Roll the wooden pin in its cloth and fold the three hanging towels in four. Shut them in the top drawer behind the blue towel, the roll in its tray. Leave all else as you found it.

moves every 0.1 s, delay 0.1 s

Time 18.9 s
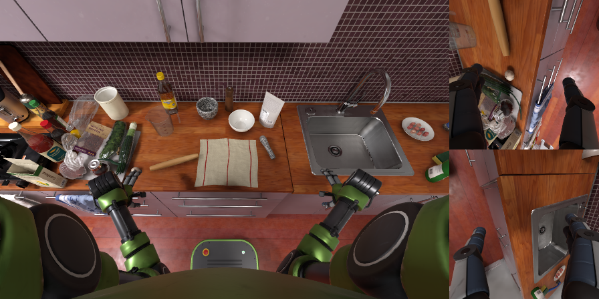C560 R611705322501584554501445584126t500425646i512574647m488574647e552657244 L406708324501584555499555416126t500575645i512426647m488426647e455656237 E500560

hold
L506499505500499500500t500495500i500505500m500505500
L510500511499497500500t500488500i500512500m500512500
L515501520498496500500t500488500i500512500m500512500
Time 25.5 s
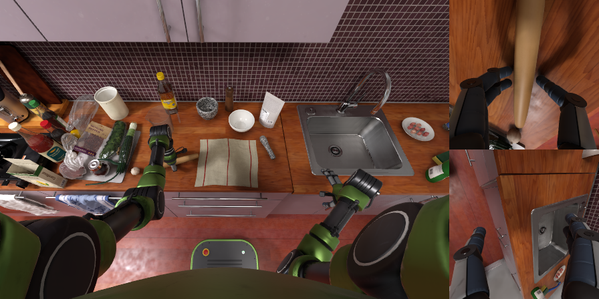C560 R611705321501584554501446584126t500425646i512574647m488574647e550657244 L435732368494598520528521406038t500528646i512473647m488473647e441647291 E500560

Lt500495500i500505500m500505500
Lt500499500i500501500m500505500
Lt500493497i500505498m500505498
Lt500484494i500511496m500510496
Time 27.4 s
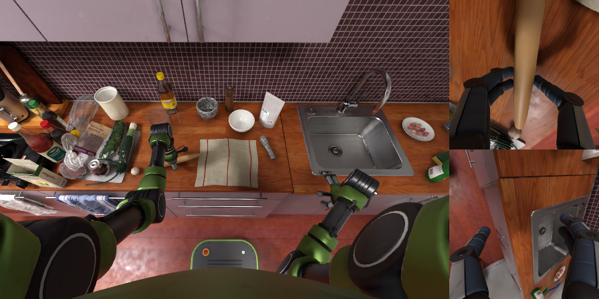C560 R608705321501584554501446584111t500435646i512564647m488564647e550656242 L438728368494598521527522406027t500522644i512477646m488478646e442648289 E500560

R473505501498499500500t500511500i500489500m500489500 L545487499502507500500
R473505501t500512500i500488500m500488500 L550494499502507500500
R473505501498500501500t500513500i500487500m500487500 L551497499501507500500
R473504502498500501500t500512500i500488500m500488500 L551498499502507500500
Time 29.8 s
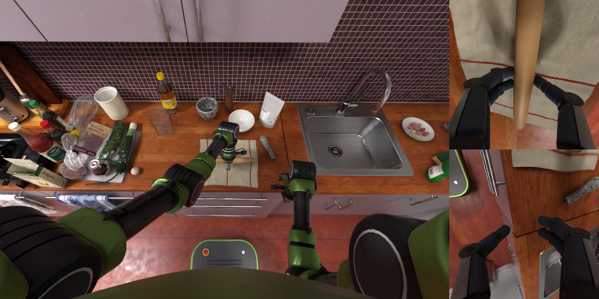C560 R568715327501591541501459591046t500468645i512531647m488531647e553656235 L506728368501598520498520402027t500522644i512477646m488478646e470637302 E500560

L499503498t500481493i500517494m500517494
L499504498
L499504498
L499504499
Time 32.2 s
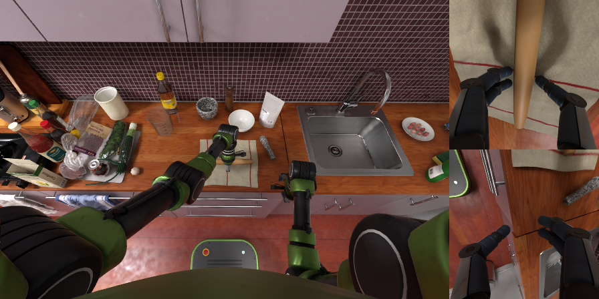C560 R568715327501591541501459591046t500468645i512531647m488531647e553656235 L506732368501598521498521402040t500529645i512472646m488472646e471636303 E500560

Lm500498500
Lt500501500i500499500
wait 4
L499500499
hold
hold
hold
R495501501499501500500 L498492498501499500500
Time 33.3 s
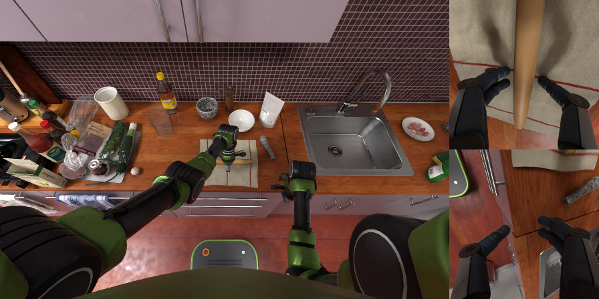C560 R568715327501591541501459591046t500468645i512531647m488531647e553656235 L506732368501598521498521402045t500532645i512469646m488469646e471635304 E500560

R490503503498503500500 L497485497501498500500
R482505507497506500500 L494477495502496501500
R475507510496508500500 L490474492502494501500
R468508513495509501500 L484478487502493500500
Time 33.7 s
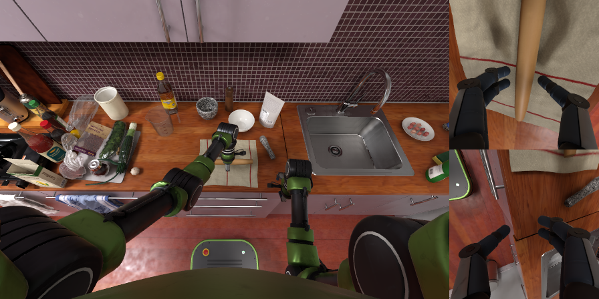C560 R564717329502592538505462592046t500468645i512531647m488531647e553656237 L505727367500597522501522403045t500532645i512469646m488469646e469639300 E500560

R464509513494509501500 L479486483500492500500
R461508514494508501500 L475494480499492500500
R460508514494508501500 L473497479499491500500
R460508514494508502500 L472499478499491500500
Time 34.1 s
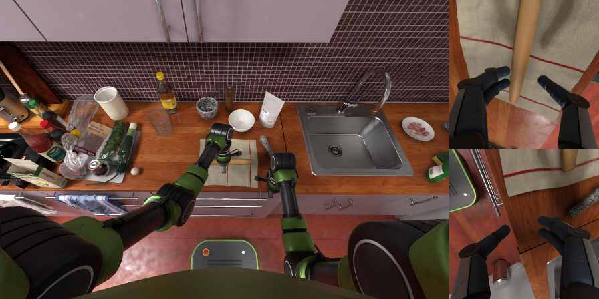C560 R553720334505595532515468594046t500468645i512531647m488531647e555657245 L498723362498597523510523403045t500532645i512469646m488469646e463646290 E500560

R461509513494508502500 L472499478499491500500
R462510513493508502500 L474502478498492500500
R465512514492508502500 L474505478496492499500
R470516515489507503500 L475512478492492498500
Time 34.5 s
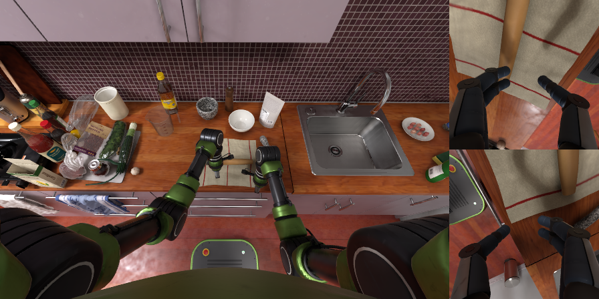C560 R540723339507597524524475594046t500468645i512531647m488531647e554657255 L489723355496598521520521404045t500532645i512469646m488469646e457651282 E500560

R477519515486505504500 L477518478489492497500
R483518513487503505500 L482520481489494497500
R489514510489502504500 L486518485490495497500
R494508505 L492511490
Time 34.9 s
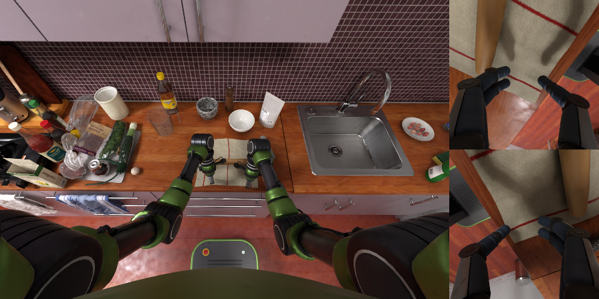C560 R532730343503600509531490595046t500468645i512531647m488531647e551654270 L482729348498600509528509405045t500532645i512469646m488469646e454652279 E500560

hold
hold
R500500498
hold
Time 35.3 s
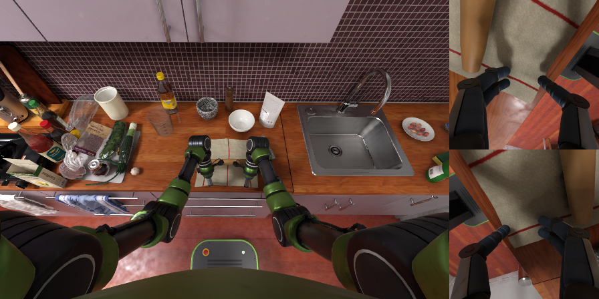C560 R531731344502600505531494595046t500468645i512531647m488531647e551653275 L480731346499600505530505405045t500532645i512469646m488469646e453652279 E500560

hold
hold
hold
L500500500
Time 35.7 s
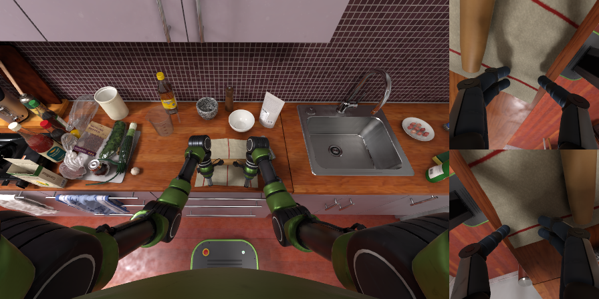C560 R531731344502600505531494595046t500468645i512531647m488531647e551653275 L480731346499600505530505405045t500532645i512469646m488469646e453652280 E500560

hold
hold
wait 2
R500502499499500501500 L500502500499500500500
R500505499498501501500 L500505500
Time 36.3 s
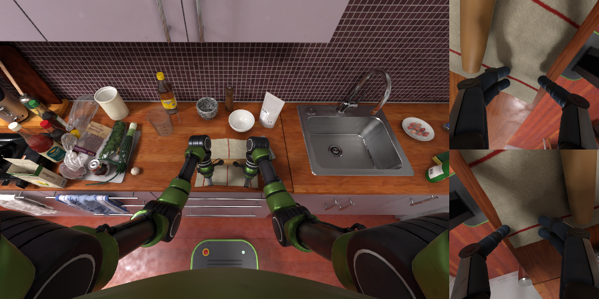C560 R531731344502600505531494595046t500468645i512531647m488531647e551653275 L480731347499600505530505405045t500532645i512469646m488469646e453652280 E500560

R500508500498501501500 L500508500498500499500
R500508500498500501500 L500509499
R500507500 L500507499
R500505499 L500505499
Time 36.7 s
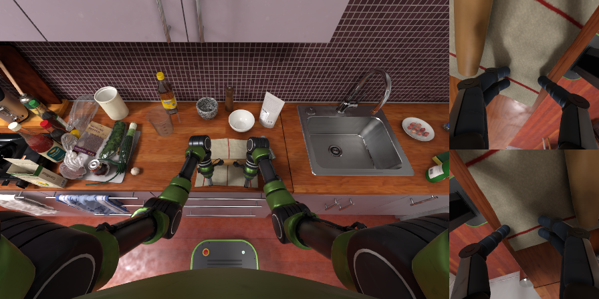C560 R531734344501600503532497595046t500468645i512531647m488531647e550652277 L480734347499600503530503405045t500532645i512469646m488469646e454651282 E500560

hold
L500503499t500501501
R500502499 L500502499
hold
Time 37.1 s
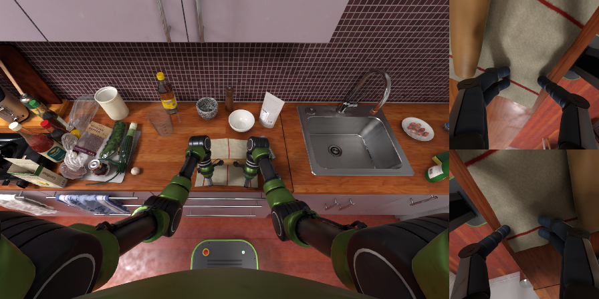C560 R531734345500600502532498595045t500468645i512531647m488531647e550652279 L480734347500600502530502405044t500531645i512469646m488469646e454650284 E500560

Rt500499501 Lt500502501
L500502499t500502501
hold
Lt500502501
hold
Rt500499501
Lt500503501
hold
Rt500505500i500495500m500495500 Lt500496500i500505500m500505500
R500502499 Lt500495500
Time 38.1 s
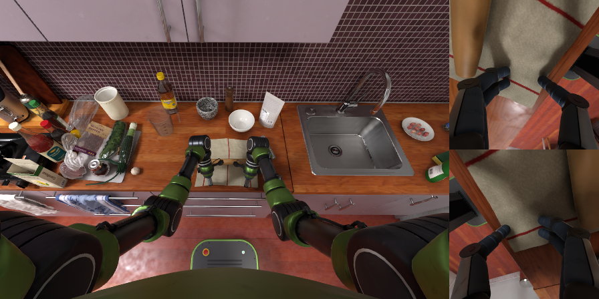C560 R531734345500600502532498595045t500469646i512531647m488531647e550652279 L480734347500600502530502405045t500532645i512469646m488469646e454650284 E500560

Rt500505500i500495500m500495500 Li500505500m500505500
Rt500505500i500495500m500495500 L500502499t500495500i500505500m500505500
R501501500t500505500i500495500m500495500 Lt500495500i500505500m500504500
Rt500505500i500495500m500495500 Lt500495500i500505500m500504500
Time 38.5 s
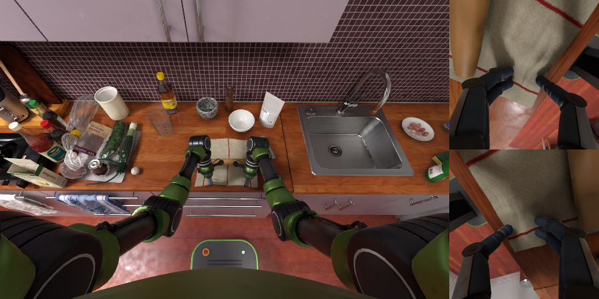C560 R531734345500600502532498595034t500473645i512524647m488525647e550652279 L480734347500600502530502405034t500527645i512476646m488476646e454650284 E500560

R501502499t500505500i500495500m500494500 Lt500495500i500505500m500504500
Rt500505500i500495500m500494500 Lt500496500i500505500m500504500
Rt500505500i500495500m500494500 Lt500496500i500505500m500504500
Rt500505500i500495500m500494500 Lt500496500i500505500m500504500
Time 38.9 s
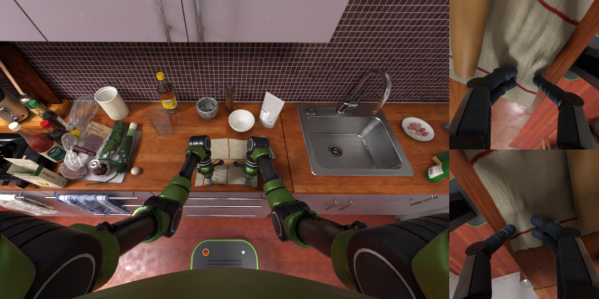C560 R531734345500600502532498595023t500478645i512518647m488518647e550652279 L481734347500600502530502405025t500523645i512482646m488480646e454650283 E500560

Rt500505500i500494500m500494500 L499501500t500496500i500505500m500504500
Rt500505500i500494500m500494500 Lt500496500i500505500m500504500
Rt500505500i500494500m500494500 Lt500496500i500505500m500504500
Rt500505500i500494500m500494500 Lt500495500i500505500m500504500
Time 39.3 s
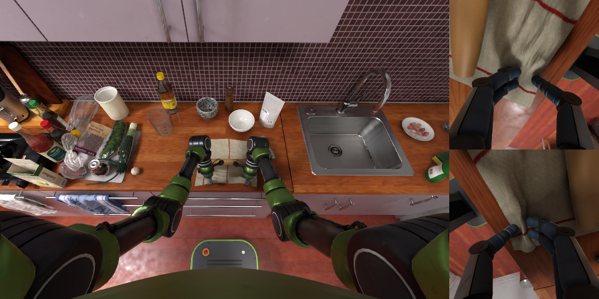C560 R531734345500600502532498595012t500483645i512512647m488512647e550652279 L481734347500600502530502405017t500521645i512488646m488485646e454650283 E500560

Rt500505500i500494500m500494500 Li500505500m500504500
Rt500505500i500494500m500494500 Lt500495500i500505500m500505500
Rt500505500i500494500m500493500 L499502499t500501500i500505500m500505500
Rt500506500i500494500m500493500 Lt500501500i500505500m500505500
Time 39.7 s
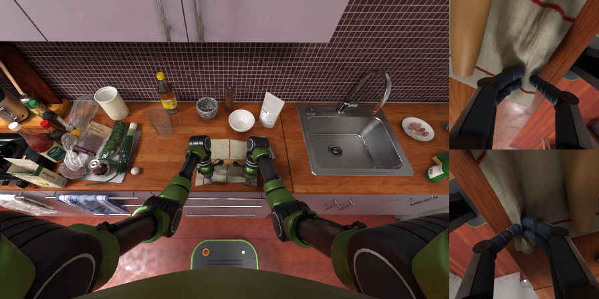C560 R531734345500600502532498595001t500487646i512505647m488506647e550652279 L481734347500600503530502405008t500517646i512493647m488490646e454650283 E500560

Ri500496499m500495499 L499502499i500505500m500505500
Rt500506497i500495497m500495497 Li500505500m500505500
Rt500517492i500486493m500487493 Lm500505500
Rt500525486i500480489m500480489 Li500501500m500503500
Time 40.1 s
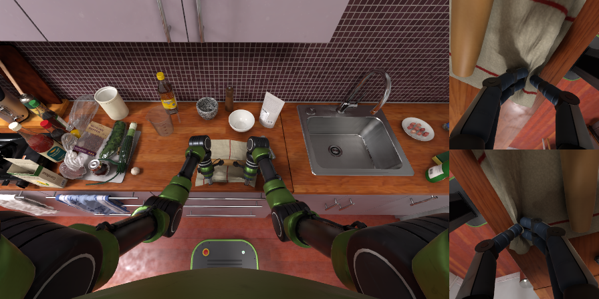C560 R531734345500600502532498595000t500489646i512502647m488502647e550652279 L481734347500600503530503405004t500518645i512499647m488496647e454650283 E500560

Rt500527484i500478488m500478488 Lt500490496i500507496m500507496
L499503498t500480492i500514492m500513493
L499502499t500475488i500519489m500517490
Li500517490
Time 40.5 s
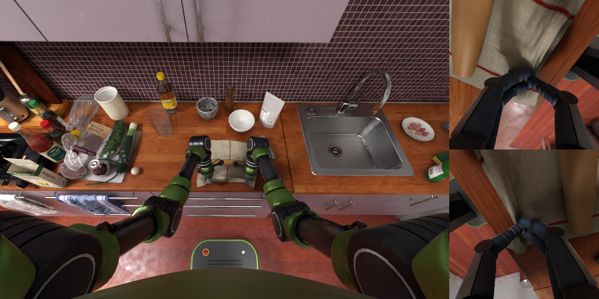C560 R531734344500600502532498595000t500490645i512500646m488501646e550652279 L481734347500600503530503405000t500513643i512502645m488502644e454650283 E500560

hold
L499502499
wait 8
R501500499501501499500 L499500499501500501500
R501497499503501498500 L499496500502500502500
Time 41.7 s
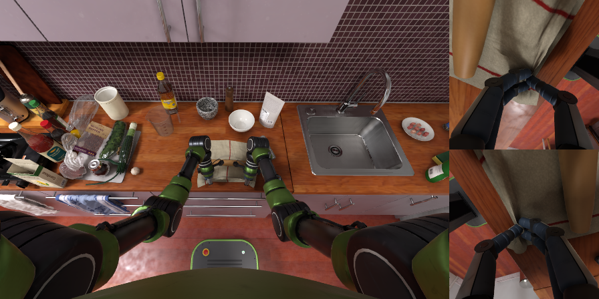C560 R531734345500600502532498595000t500490645i512500646m488501646e550652279 L481734347500600503530503405000t500512643i512502645m488503644e454650283 E500560

R501493500506500497500 L499492500505500503500
R501489501508500496500 L500487501507501503500
R500486502509499496500 L500485501507501503500
R500485503508499497500 L500484503507501502500
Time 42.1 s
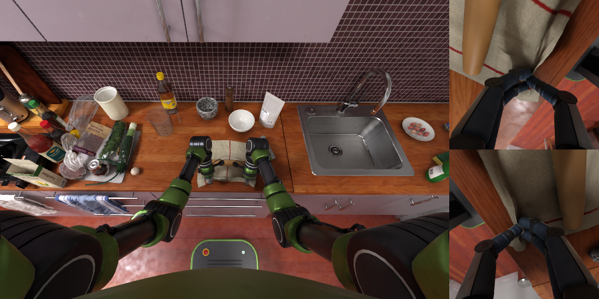C560 R531732345503600509532491594000t500490645i512500646m488501646e550653274 L480732347497600508530509405000t500512643i512503645m488503644e454652279 E500560

R500485506507498497500 L500485505507502502500
R500486509506498498500 L500486507506503502500
R500487510506497498500 L500487509506503502500
R500488510506497498500 L499488509505503502500
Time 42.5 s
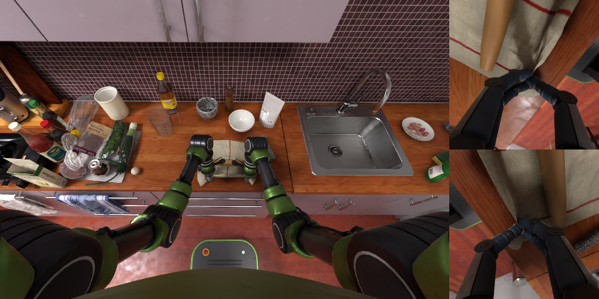C560 R531727348506598517530482594000t500490645i512500646m488501646e551654272 L481727350495599516527516405000t500512643i512503645m488503644e453653277 E500560

R500490508505498498500 L499489507505502502500
R500492506504498499500 L499492505504502501500
R501495504 L500495502
hold
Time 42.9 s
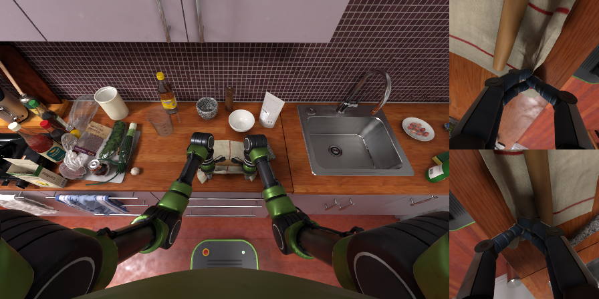C560 R531724351507597522527476593000t500490645i512500646m488501646e550654271 L481724353494598521524522406000t500512643i512503645m488503644e453653276 E500560

L500499499
hold
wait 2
R500498502 L499499502
R500497505 L499498505
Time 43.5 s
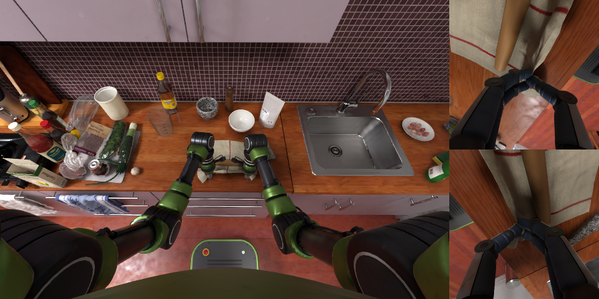C560 R531723351507597523526476593000t500490645i512500646m488501646e550654271 L481723353494597522524523406000t500512643i512503645m488503644e453653276 E500560

R500496510499500501500 L500497511499500500500
R500496514498500501500 L500496515498500500500
R500496517497500501500 L500495518
R500495518497500501500 L500495519498500499500
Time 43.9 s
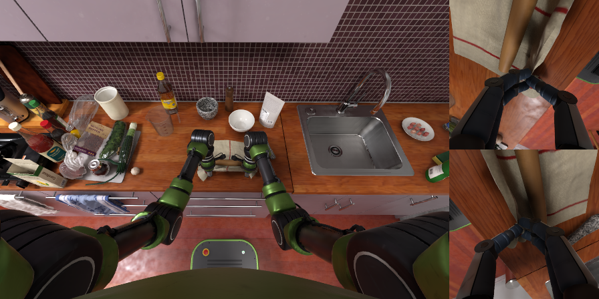C560 R531723354506597522526477594000t500490645i512500646m488501646e550653275 L481723356494598521524522405000t500512643i512503645m488503644e454652280 E500560

R500496517 L500496519
R500497517498500501500 L500497519498500499500
R500499517497500501500 L500500518498500499500
R500501518497500501500 L500501518497500499500
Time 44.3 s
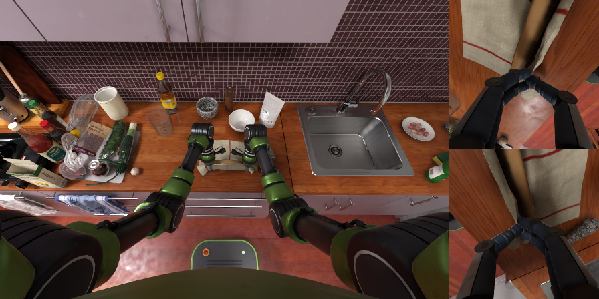C560 R531722360505598519526480594000t500490645i512500646m488501646e549650282 L481722363495598519524519405000t500512643i512503645m488503644e456649286 E500560

R500503518497500501500 L500503518497500499500
R500504518497500501500 L500504518497500499500
R500504515 L500504515
R500503511498500500500 L500503511498500500500
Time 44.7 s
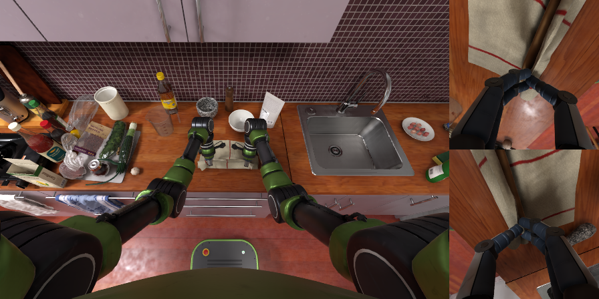C560 R531723366504599515527484595000t500490645i512500646m488501646e548646291 L481723369496599515525516404000t500512643i512503645m488503644e457644296 E500560

R500501506 L500501505499500500500
L500500502
hold
hold
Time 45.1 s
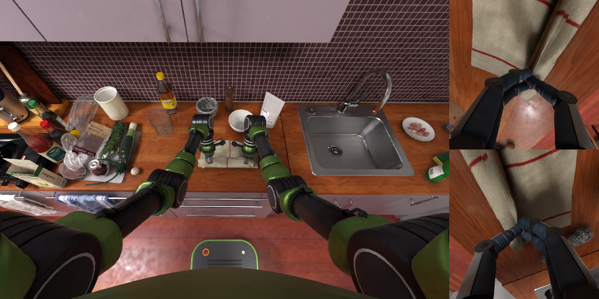C560 R531723369504599513527486595000t500490645i512500646m488501646e547643296 L481724372496599513525514404000t500512643i512503645m488503644e458641300 E500560

hold
R500502502 L499501502
R499504505 L499503505
R499505507 L500505507
